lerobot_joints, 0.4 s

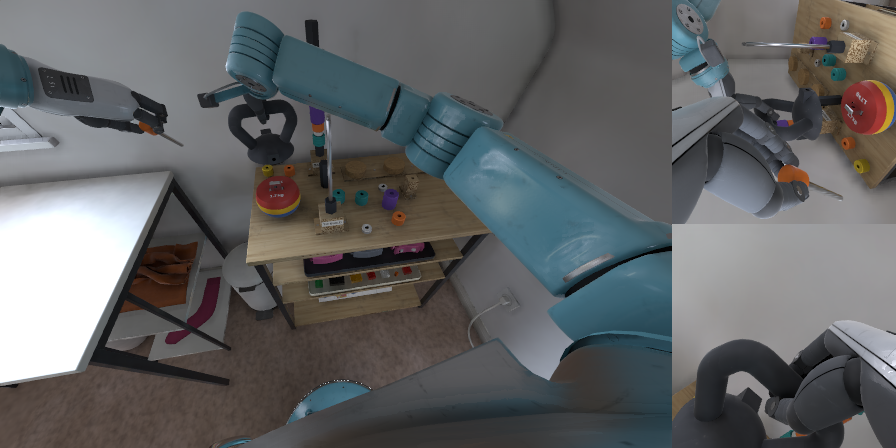R joints 95 10 -71 74 31 -78 59, 693 -25 290, 33 -1 -95, 95 2 33, 0, tips 15 40 123, 18 54 124, 4 48 121. L joints 92 46 -60 90 95 -60 -67, 628 173 331, 68 -6 -73, 8 100 -1, 14, tips 15 -31 124, 20 -60 125, 4 -60 125. Torso joints 265. Base. Camera 159 -24 533, 59 -20 -78, -32 -95 0
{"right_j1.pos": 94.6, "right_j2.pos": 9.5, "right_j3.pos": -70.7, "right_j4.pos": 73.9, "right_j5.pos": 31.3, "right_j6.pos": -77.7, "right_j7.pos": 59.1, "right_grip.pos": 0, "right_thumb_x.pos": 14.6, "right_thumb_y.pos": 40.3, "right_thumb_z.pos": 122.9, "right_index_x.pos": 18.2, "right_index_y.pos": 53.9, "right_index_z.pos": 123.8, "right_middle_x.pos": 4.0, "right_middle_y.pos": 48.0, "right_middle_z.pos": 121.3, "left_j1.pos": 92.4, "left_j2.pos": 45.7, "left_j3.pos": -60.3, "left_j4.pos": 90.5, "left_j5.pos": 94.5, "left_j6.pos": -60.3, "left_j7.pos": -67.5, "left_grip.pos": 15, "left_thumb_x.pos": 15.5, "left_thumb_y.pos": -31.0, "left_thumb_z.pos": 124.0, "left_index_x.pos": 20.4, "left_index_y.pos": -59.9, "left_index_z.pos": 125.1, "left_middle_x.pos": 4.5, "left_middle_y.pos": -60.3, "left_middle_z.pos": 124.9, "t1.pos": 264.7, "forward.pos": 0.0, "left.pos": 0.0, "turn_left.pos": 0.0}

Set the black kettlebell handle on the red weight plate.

{"right_j1.pos": 93.5, "right_j2.pos": 9.2, "right_j3.pos": -71.4, "right_j4.pos": 74.9, "right_j5.pos": 30.0, "right_j6.pos": -78.7, "right_j7.pos": 60.1, "right_grip.pos": 0, "right_thumb_x.pos": 16.9, "right_thumb_y.pos": 61.4, "right_thumb_z.pos": 113.9, "right_index_x.pos": 19.3, "right_index_y.pos": 38.4, "right_index_z.pos": 117.4, "right_middle_x.pos": 4.5, "right_middle_y.pos": 45.1, "right_middle_z.pos": 120.0, "left_j1.pos": 79.7, "left_j2.pos": 51.6, "left_j3.pos": -63.1, "left_j4.pos": 111.1, "left_j5.pos": 75.5, "left_j6.pos": -43.0, "left_j7.pos": -64.7, "left_grip.pos": 1, "left_thumb_x.pos": 15.9, "left_thumb_y.pos": -45.7, "left_thumb_z.pos": 119.2, "left_index_x.pos": 19.9, "left_index_y.pos": -50.0, "left_index_z.pos": 121.6, "left_middle_x.pos": 4.5, "left_middle_y.pos": -55.3, "left_middle_z.pos": 122.9, "t1.pos": 265.0, "forward.pos": 0.0, "left.pos": 0.0, "turn_left.pos": 0.0}
